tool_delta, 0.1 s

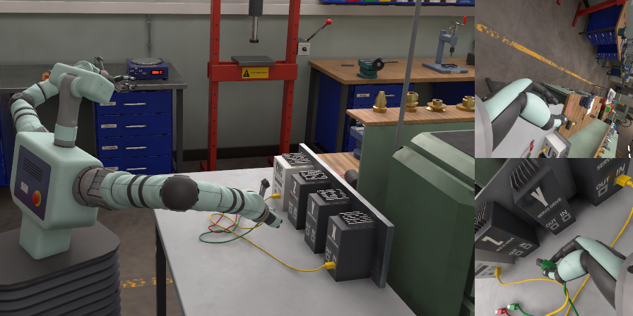R 138 814 1620, -3 33 94, 76 62 -19, 2, tips 13 30 104, 13 51 106, 6 38 53. L -407 572 2315, 98 -17 -1, -16 -90 -41, 13, tips 13 -21 104, 13 -58 105, 5 -36 62. Base. Camera 914, 1 36 93, 100 -4 0

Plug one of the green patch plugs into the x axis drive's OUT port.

R507526458501514522498t501513496i502486495m500500500 L500500500500500500499t500500500i500500500m500500500 B500500500
